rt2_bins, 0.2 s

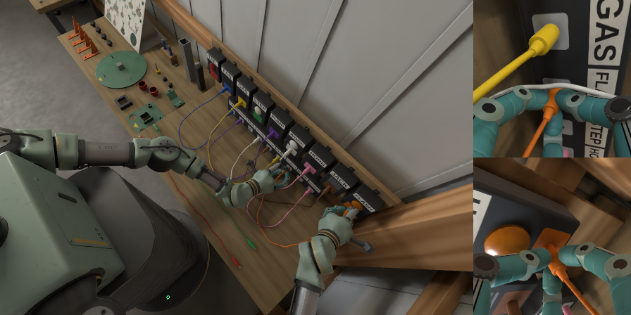R 663 -415 170, 87 -1 -48, -48 0 -87, 9, tips 0 -10 143, 12 8 145, -11 7 145. L 663 -175 46, 95 -15 -29, 33 40 86, 7, tips 0 12 144, 10 -7 145, -10 -5 145. Base. Camera 297 -285 894, 28 30 -91, 76 -65 2

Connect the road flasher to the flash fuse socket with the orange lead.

0 127 128 129 128 128 128 233 128 126 129 130 129 129 126 129 129 132 128 128 128 128 128 204 128 128 128 128 128 128 128 128 128 128 128 128
